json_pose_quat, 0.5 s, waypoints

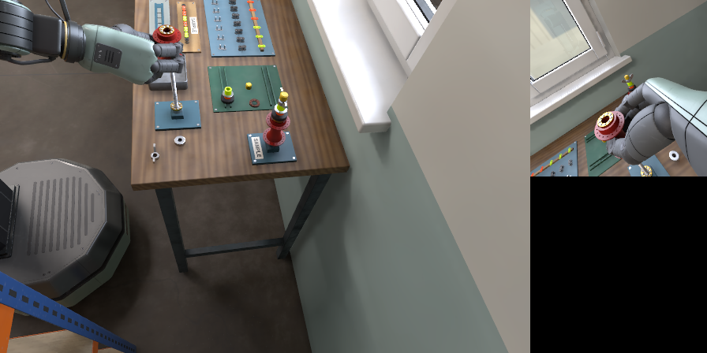R 537 -69 994, 58 64 -50, 72 -69 -6, 18, tips 19 37 148, 30 74 149, 8 75 149, -13 51 67. Base. Camera 529 -666 1467, 23 48 -85, 96 -24 13
{"arm": {"position": [0.537, -0.069, 0.994], "rotation": [0.218, -0.802, -0.326, -0.451], "gripper": 0.018, "thumb": [0.019, 0.037, 0.148], "index": [0.030, 0.074, 0.149], "middle": [0.008, 0.075, 0.149], "ring": [-0.013, 0.051, 0.067]}, "base": [0.000, 0.000, 0.000]}

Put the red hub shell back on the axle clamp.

{"arm": {"position": [0.536, -0.069, 0.925], "gripper": 0.004, "thumb": [0.021, 0.054, 0.143], "index": [0.029, 0.066, 0.147], "middle": [0.008, 0.067, 0.146]}}
